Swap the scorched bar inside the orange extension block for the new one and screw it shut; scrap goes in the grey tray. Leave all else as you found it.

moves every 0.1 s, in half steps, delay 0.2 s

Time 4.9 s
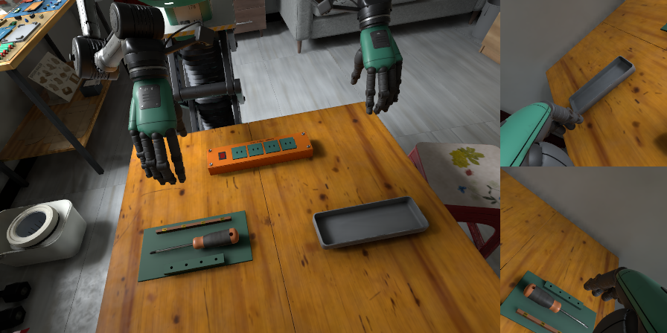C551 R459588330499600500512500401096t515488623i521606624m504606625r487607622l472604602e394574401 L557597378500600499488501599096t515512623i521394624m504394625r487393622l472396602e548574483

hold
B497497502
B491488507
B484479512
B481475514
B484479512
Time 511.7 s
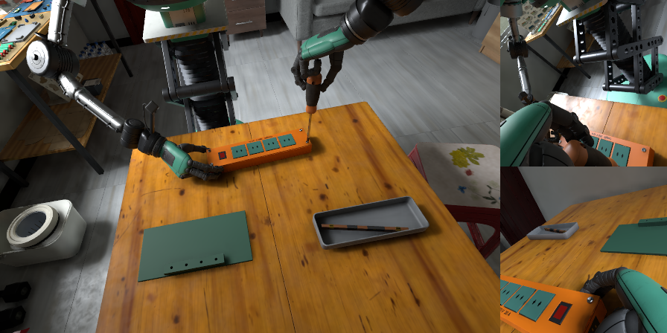C551 R460635367575556537543501410068t515507625i523591625m506590625r490543556l478542551e350580419 L527586374495600494598503479023t516471624i524435625m506432626r490457556l479462554e557523446

L492498503498382499500e530512618
L492498503498388499500
L491498501498398499500
L490498498498408499500
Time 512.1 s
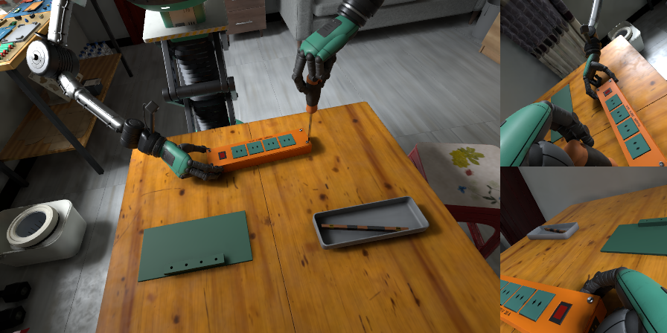C551 R460635367574556537543501410068t515507625i523591625m506590625r490543556l478542551e350580419 L526586375501600493588503548023t516471624i524435625m506432626r490457556l479462554e563525468

L491498496498414499500
L493498497498416499500
L494498498498416499500
L495498496499414497500
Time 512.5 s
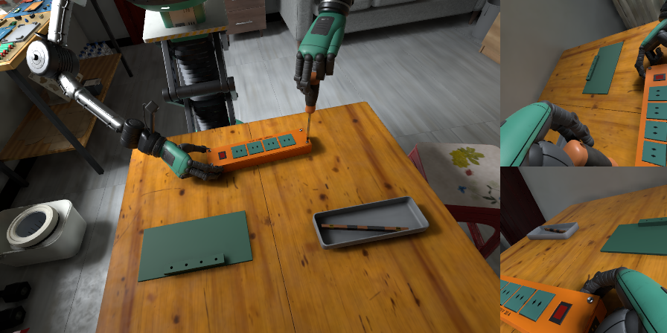C551 R460635367575556537543501410068t515507625i523591625m506590625r490543556l478542551e350580419 L525586375505600495536503593023t516471624i524435625m506432626r490457556l479462554e564528477

L496498494497410497500
L495496491497404497500
L497496490500394496500
L500498489501386496500e473468375
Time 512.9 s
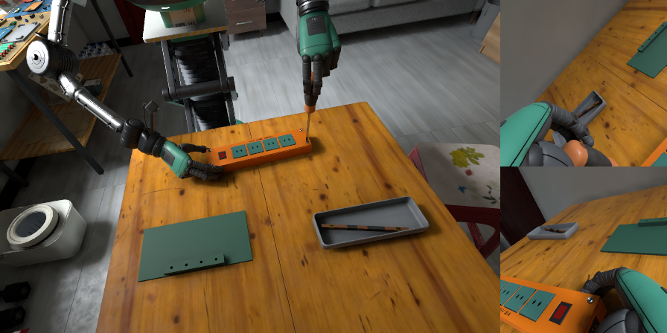C551 R460635367574556537543501410068t515507625i523591625m506590625r490543556l478542551e350580419 L524586374507600497481504598023t516471624i524435625m506432626r490457556l479462554e564526470

L502498490501382496500e462468370
L503498493501384496500e451470377
L502496494501386496500e445480390
L504496495502394494500
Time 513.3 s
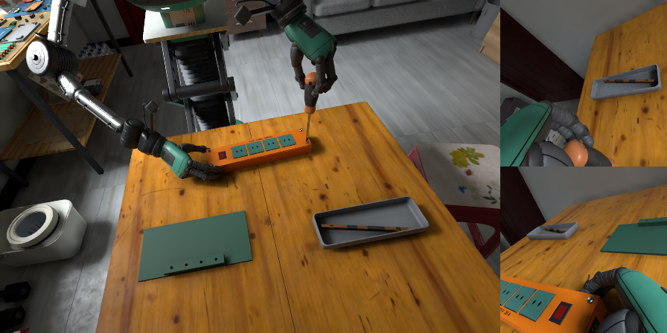C551 R460635367574556537543501410068t515507625i523591625m506590625r490543556l478542551e350580419 L525586372506600503416503555023t516471624i524435625m506432626r490457556l479462554e557520447

L503498497503410497500e455498430
L503500499503428497500e461488448
L503498499503446499500e467476463
L503498499501462498500
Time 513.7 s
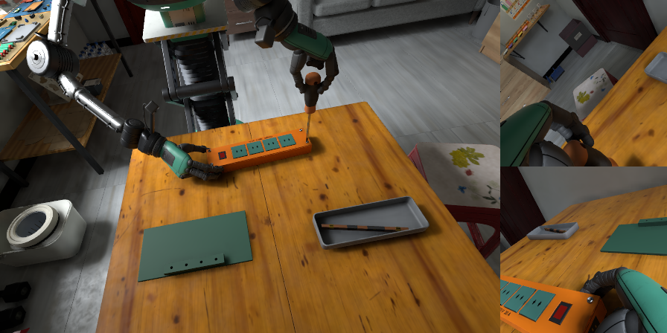C551 R460635367575556537543501410068t515507625i524591625m506590625r490543556l478542551e350580419 L525586372503600508401504488023t516471624i524435625m506432626r490457556l479462554e548519432

Le487486488
hold
hold
hold
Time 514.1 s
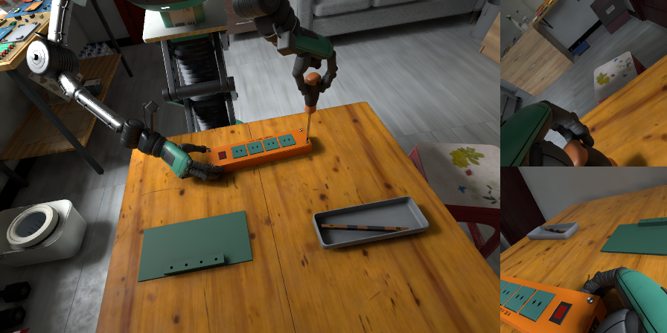C551 R460635367575556537543501410068t515507625i524591625m506590625r490543556l478542551e350580419 L526585371503600508403505476023t516471624i524435625m506432626r490457556l479462554e545516429

L500502500500498500500
L500506500
L500508500500498500500
L500508500
L499506502
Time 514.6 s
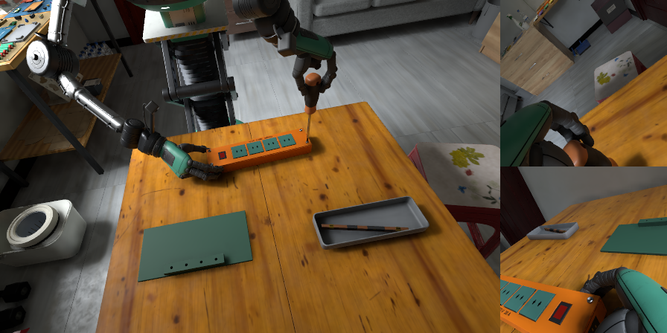C551 R460635367574556537543501410068t515507625i524591625m506590625r490543556l478542551e350580419 L526587371503600508403505475023t516471624i524435625m506432626r490457556l479462554e545516429

hold
L499506502500500500500
hold
L500504500500502500500
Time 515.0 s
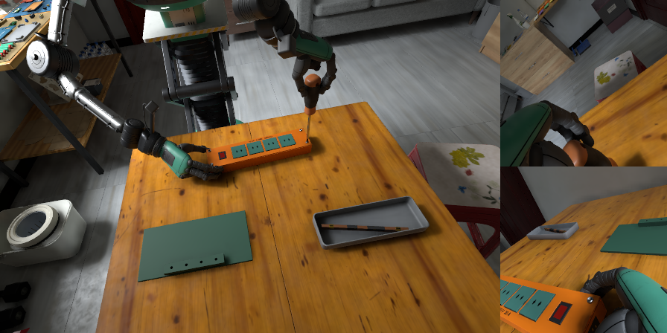C551 R460635367575556537543501410068t515507625i523591625m506590625r490543556l478542551e350580419 L525587371503600508403505475023t516471624i524435625m506432626r490457556l479462554e545516428

L499504502500510500500
L499504502500520500500
L499504504502534501500
L499504504502548501500
L497502503499566502500
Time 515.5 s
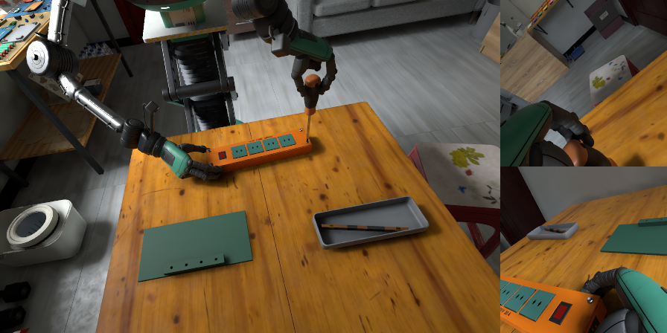C551 R460635367575556537543501410068t515507625i523591625m506590625r490543556l478542551e350580419 L525587372504600507401505488023t516471624i524435625m506432626r490457556l479462554e546516430

L496502505499580502500e537494554
L495504507499594502500
L494504509501606503500
L496504511501612503500
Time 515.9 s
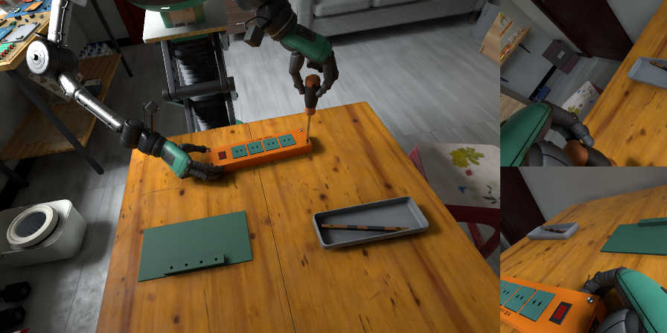C551 R460635367575556537543501410068t515507625i523591625m506590625r490543556l478542551e350581419 L525587372507600504412505548023t516471624i524435625m506432626r490457556l479462554e553515441

L498504510499612502500
L500504511499612502500
L500504511499610502500
L503504510499602502500
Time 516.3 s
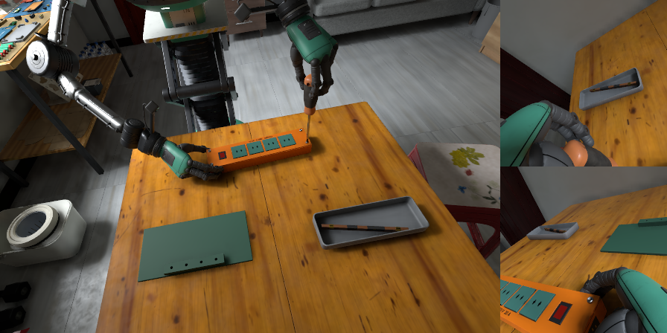C551 R460635367575556537543501410068t515507625i523591625m506590625r490543556l478542551e350580419 L524587373508600499462504592023t516471624i524435625m506432626r490457556l479462554e562522463

L505504509499594504500
L506504507499588504500
L507504505499584504500
L507504503499582502500
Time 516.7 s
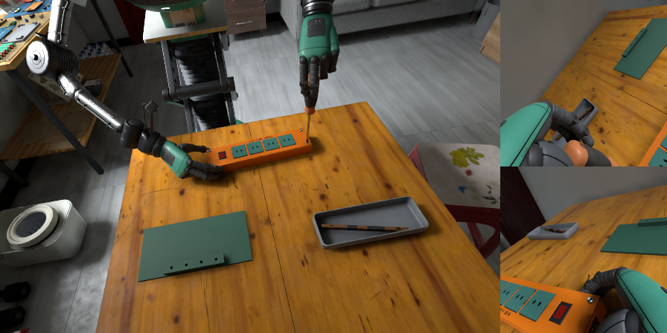C551 R460635367575556537543501410068t515507625i523591625m506590625r490543556l478542551e350581419 L525587375505600494535504594023t516471624i524435625m506432626r490457556l479462554e564528477

L508504501499584502500
L508504501499588502500
L506504500501592503500
L506504500501600503500
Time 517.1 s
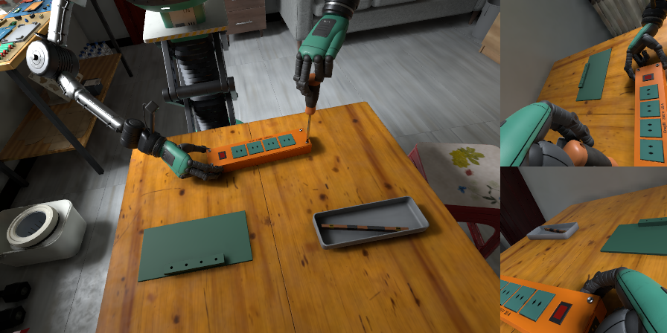C551 R460635367574556537543501410068t515507625i523591625m506590625r490543556l478542551e350580418 L526587375502600492576504564023t516471624i524435625m506432626r490457556l479462554e564527473

L505504498501608503500
L506504496499612502500
L505504493500612500500
L505504493502612501500
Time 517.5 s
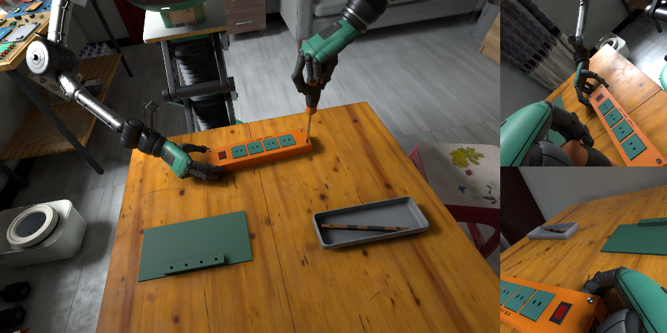C551 R460635367574556537543501410068t515507625i523591625m506590625r490543556l478542551e350580418 L527587375495600493599504488023t516471624i524435625m506432626r490457556l479462554e560524455

L503504493502612501500e443498391
L503504493502612501500e438490404
L500504494501610498500e440488420
L500504494501598498500
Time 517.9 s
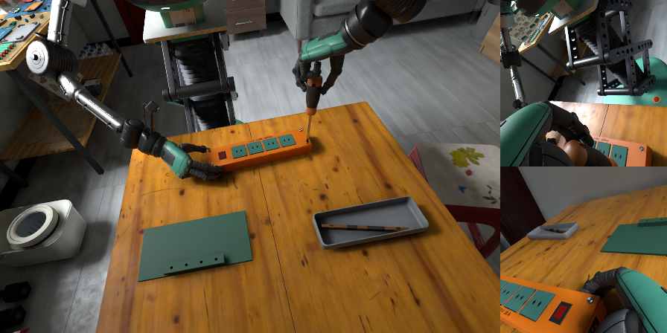C551 R460635367574556537543501410068t515507625i523591625m506590625r490543556l478542551e350580419 L528587374491600499562505422023t516471624i524435625m506432626r490457556l479462554e550524434

L499502493501582498500
L500502496501562498500e473496470
L499500497500544500500
L498492499
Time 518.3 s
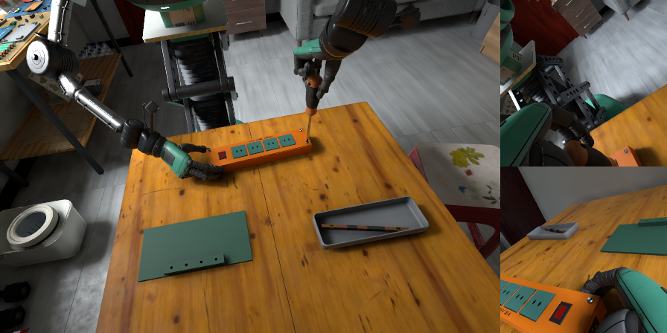C551 R460635367575556537543501410068t515507625i523591625m506590625r490543556l478542551e350580419 L528587373492600503515504401023t516471624i524435625m506432626r490457556l479462554e542523425

L500486500500502500500
L502488501501484498500
L501494503501468498500
L500498504500446500500e519500518
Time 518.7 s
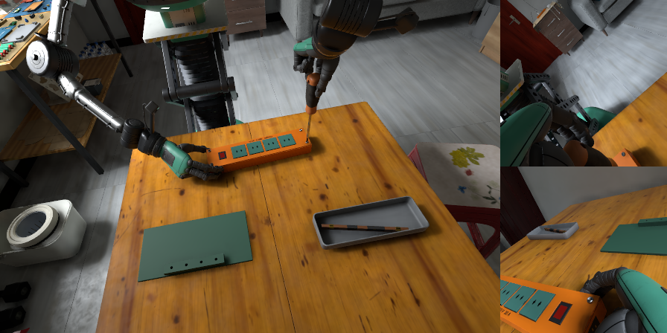C551 R460635367574556537543501410068t515507625i523591625m506590625r490543556l478542551e350580419 L528585373493600503517505401023t516471624i524435625m506432626r490457556l479462554e542522425

L500498506500424500500
L501498509500404500500
L498500510500390500500
L499498508500384500500
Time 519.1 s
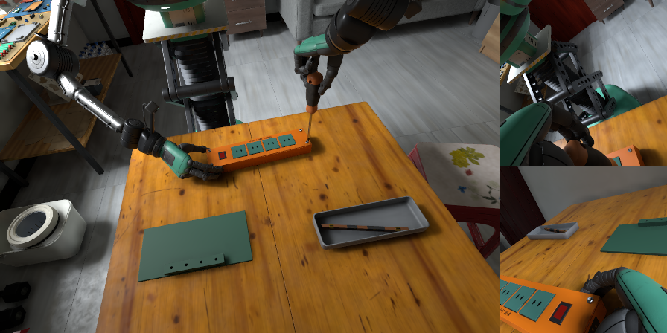C551 R460635367574556537543501410068t515507625i523591625m506590625r490543556l478542551e350580419 L528585374493600499567504426023t516471624i524435625m506432626r490457556l479462554e548523431

L496498509500382500500e558502608
Rt500529496i500484500 L494498509500382500500e551498620
L491498507497382501500
L491498505497382501500
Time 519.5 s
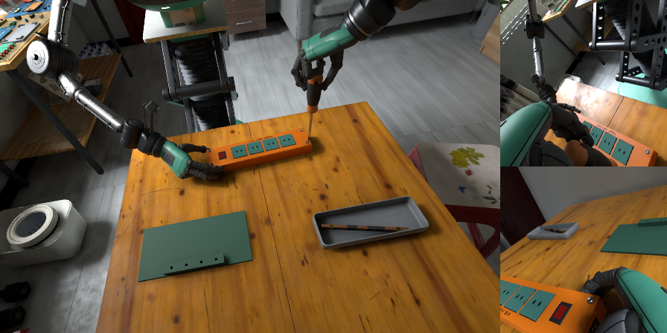C551 R460635367574556537543501410068t515507625i524591625m506590625r490543556l478542551e350580419 L527585375496600495599503488023t516471624i524435625m506432626r490457556l479462554e559523452

L492498503498386499500
L491498501498396499500
L490498498498406499500
L490498498498412499500
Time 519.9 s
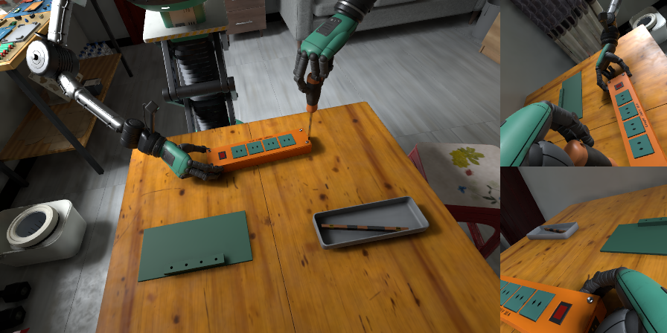C551 R460635367575556537543502410068t515507625i524591625m506590625r490543556l478542551e350580419 L526586375502600493579503562023t516471624i524435625m506432626r490457556l479462554e564527472

L493498497498416499500
L493498495498418499500
L493498495499414497500
L494498493499410497500
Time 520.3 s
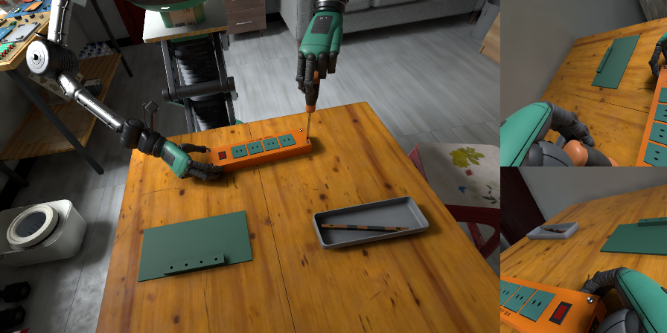C551 R460635367574556537543502410068t515507625i524591625m506590625r490543556l478542551e350580419 L525586375505600495530503595023t516471624i524435625m506432626r490457556l479462554e564528477

L497496492497404497500e498478436
L499498491499394497500
L500496489500386496500
L499498491501384496500e464468371
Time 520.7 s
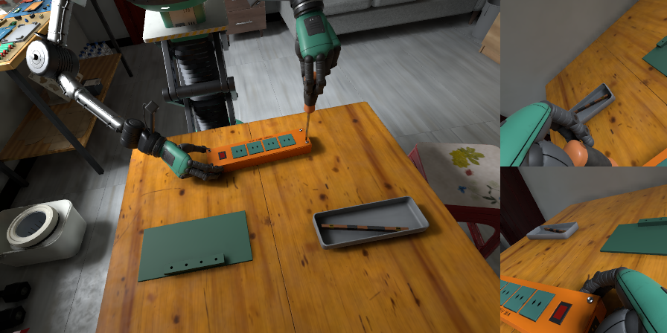C551 R460635367574556537543502410068t515507625i524591625m506590625r490543556l478542551e350580419 L525585374507600499464504593023t516471624i524435625m506432626r490457556l479462554e563525466

L501498492502384494500e452470373
Re502506505 L503496493502386494500e445476385
L503496493501392496500e446488405
L502496494501408496500e452494427
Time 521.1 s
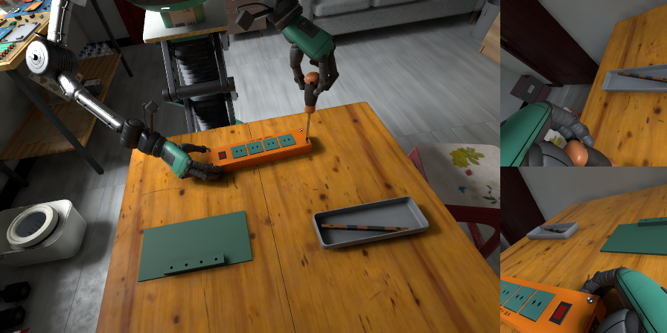C551 R460635367574556537543502410068t515507625i524591625m506590625r490543556l478542551e350581419 L525585372505600505404504529023t516471624i524435625m506432626r490457556l479462554e555519442

Rt501529496 L503498499503424497500e461488448
L503498499503444499500
L503496499501462498500e477486476
L502498501500480500500
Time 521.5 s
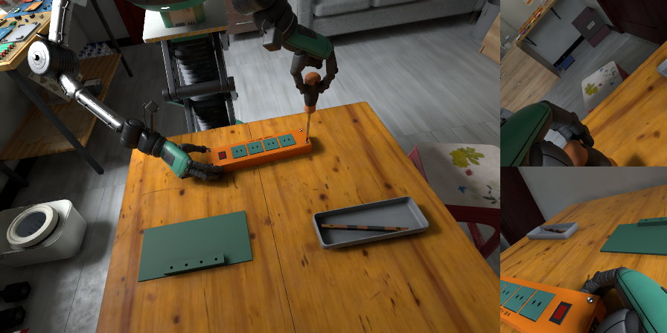C551 R460635367574556537543502410068t515507625i524591625m506590625r490543556l478542551e350581419 L525585371503600507402504480023t516471624i524435625m506432626r490457556l479462554e547518430

L502498501500494500500
hold
L500500500
hold
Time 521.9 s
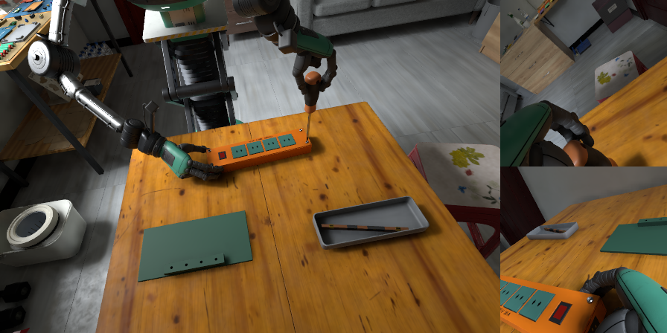C551 R460635367575556537543502410068t515507625i524591625m506590625r490543556l478542551e351581419 L526585372503600508403504475023t516471624i524435625m506432626r490457556l479462554e545516429

L499502502502502501500
L499504502502504501500
L499506502
L500508500
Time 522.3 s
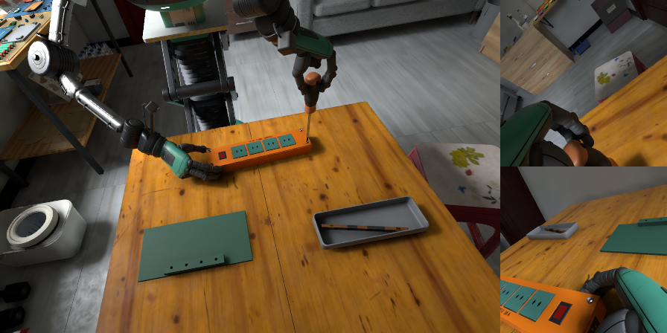C551 R460635367574556537543502410068t515507625i524591625m506590625r490543556l478542551e351581419 L526586372503600509403504477023t516471624i524435625m506432626r490457556l479462554e545517429

L500510500
L500508500
hold
hold
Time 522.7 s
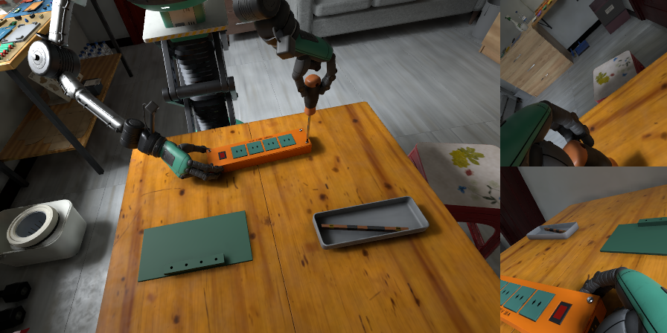C551 R460635367574556537543502410068t515507625i524591625m506590625r490543556l478542551e351581419 L526587372503600508403505477023t516471624i524435625m506432626r490457556l479462554e545517429

L500506500500510500500
L499504502500520500500
Rt502529496i499484500 L497504501502536501500
L497504503502548501500
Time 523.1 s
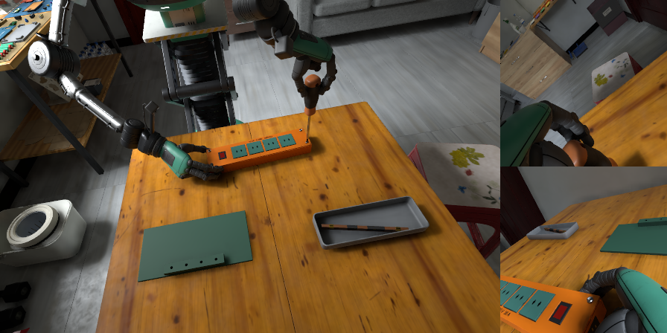C551 R460635367575556537543502410068t515507625i524591625m506590625r490543556l478542551e351581419 L525587372504600508401505486023t516471624i524435625m506432626r490457556l479462554e546517430

L497504503500566500500
L498504506499580502500e535490553
L497506507499594502500
L497506507501606503500
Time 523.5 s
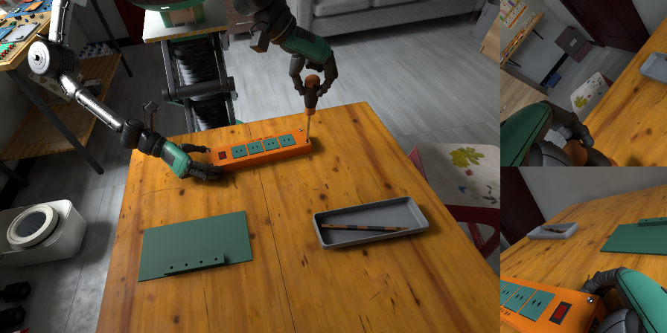C551 R460635367575556537543501410068t515507625i524591625m506590625r490543556l478542551e351581419 L525587372507600506406505533023t516471624i524435625m506432626r490457556l479462554e551516437

L496506509501612503500
L498506510499612502500
L500506511499612502500
L503506510499610502500
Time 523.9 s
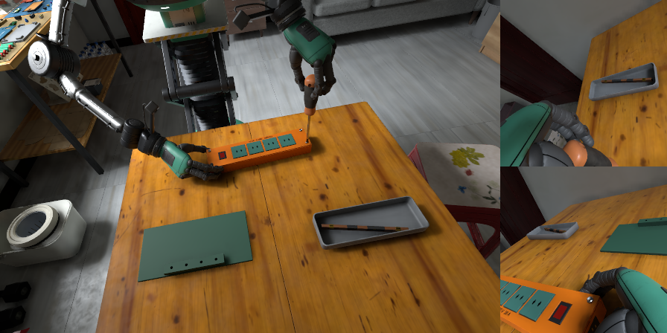C551 R460635367574556537543501410068t515507625i524591625m506590625r490543556l478542551e351581419 L524587373509600501447504584023t516471624i524435625m506432626r490457556l479462554e561520457

L503506508499602502500
L503506508499594504500
L504506506499586504500
L507506505499582504500
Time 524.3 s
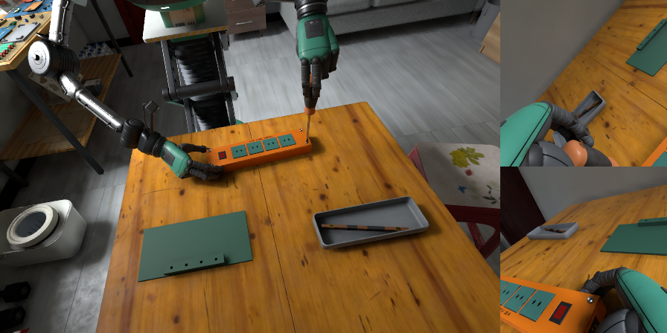C551 R460635367575556537543501410068t515508625i524591625m506590625r490543556l478542551e351581419 L524587374508600495515503599023t516471624i524435625m506432626r490457556l479462554e564527475

L507506503499580502500
L508506501499582502500
L508506501499586502500
L506506500499590502500
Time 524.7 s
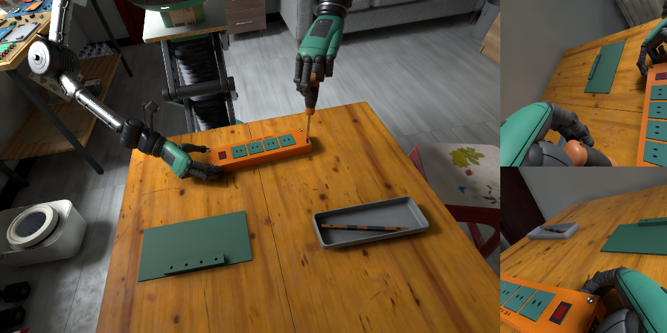C551 R460635367574556537543501410068t515507625i524591625m506590625r490543556l478542551e351581419 L525587375504600492566504575023t516471624i524435625m506432626r490457556l479462554e564527475

L506506500501600503500
L507506499501608503500
L506506496501612503500e470488387
L504506495499612502500
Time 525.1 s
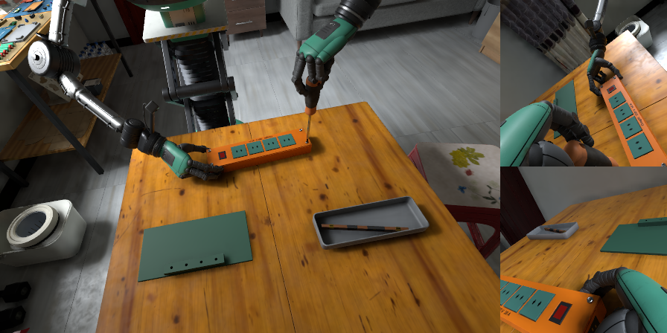C551 R460635367574556537543501410068t515507625i524591625m506590625r490543556l478542551e351581419 L527587375497600491598504517023t516471624i524435625m506432626r490457556l479462554e562524460

L504506495500612500500
L504506495502612501500e444498393
L503506493503612499500
L501506492501610498500e439492417
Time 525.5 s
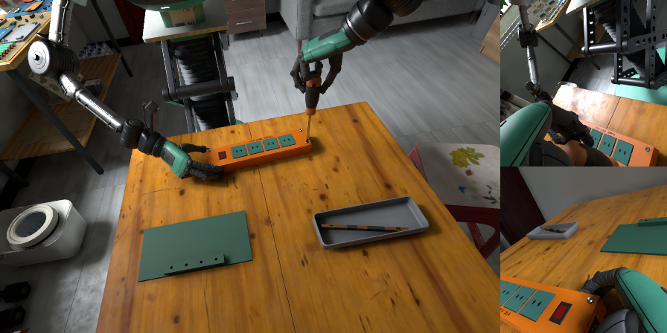C551 R460635367574556537543501410068t515507625i524591625m506590625r490543556l478542551e351581419 L527587374491600495582505443023t516471624i524435625m506432626r490457556l479462554e553523439

L499506493500598500500e447490438
L500504496501584498500
L501504498503564499500
L499502497501546498500
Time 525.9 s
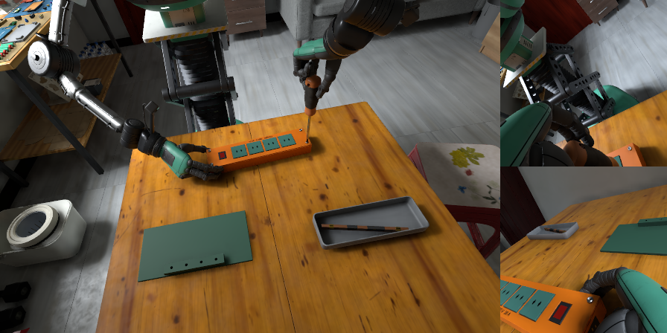C551 R460635367575556537543501410068t515507625i524591625m506590625r490543556l478542551e351581419 L527587373491600502527504404023t516471624i524435625m506432626r490457556l479462554e543522426

L501496498
L500488500500504500500
L501488503500486500500
L501492503500472500500e508494507
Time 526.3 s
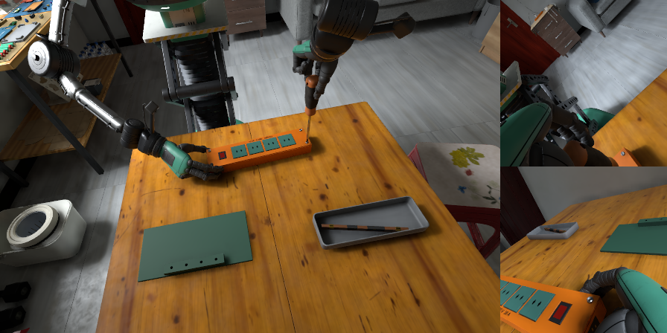C551 R460635367574556537543501410068t515507625i524591625m506590625r490543556l478542551e350581419 L527586373492600504509505401023t516471624i524435625m506432626r490457556l479462554e541521424

L500498504500448500500e517500516
L500498504500426500500
L500500506500404500500
L501500509500390500500
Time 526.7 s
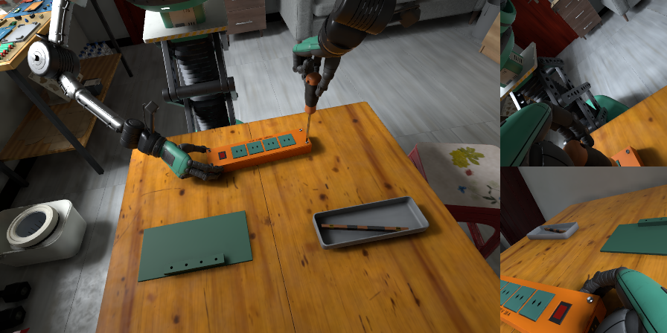C551 R460635367574556537543501410068t515507625i524591625m506590625r490543556l478542551e350581419 L527586373491600501541505409023t516471624i524435625m506432626r490457556l479462554e545521428

L499498508500384500500e561504594
L497498507500382500500e559502606
L493498506500382500500e552506616
L493498506499382502500e544510621
